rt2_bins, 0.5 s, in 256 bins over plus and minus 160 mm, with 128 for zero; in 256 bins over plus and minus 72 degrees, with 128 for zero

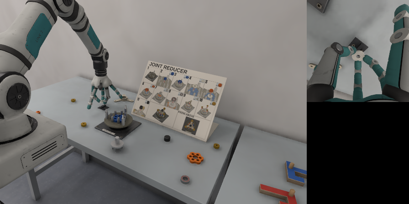R 622 180 45, 1 -1 -100, 26 97 0, 24, tips 0 -19 145, 102 -33 138, 12 17 145, -11 16 146, -101 -33 139. Base. Camera -175 -571 565, 79 43 -43, 50 -86 5

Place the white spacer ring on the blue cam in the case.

0 128 128 139 128 128 128 240 128 129 127 123 130 131 129 127 128 128 128 127 128 128 128 128 128 128
